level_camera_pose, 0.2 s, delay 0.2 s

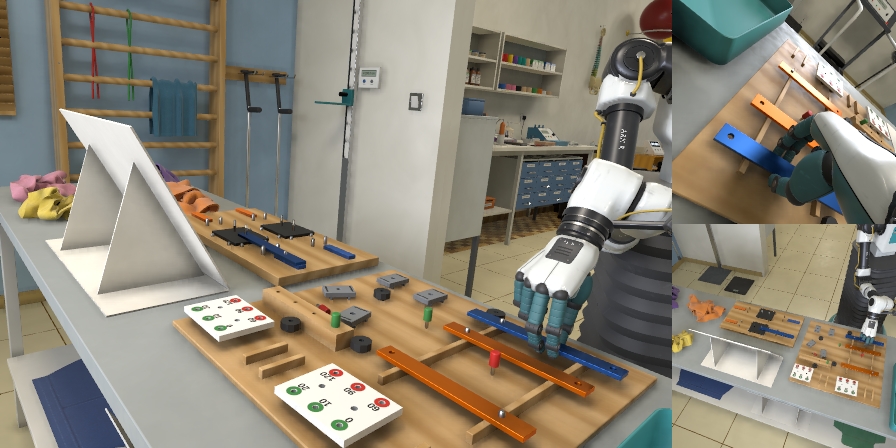R 306 286 589, 0 100 0, -77 0 -64, 20, tips 15 27 125, 24 62 126, 6 63 125, -10 40 65, -22 39 59. Base. Camera 315, 2 24 97, 100 -7 0
R576572397500600500423500436020t500500500i500500500m500500500r500500500l500500500 B500500500

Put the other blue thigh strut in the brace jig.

R576571397500600500423500436004t502523493i498488496m500492496r500500495l501501497
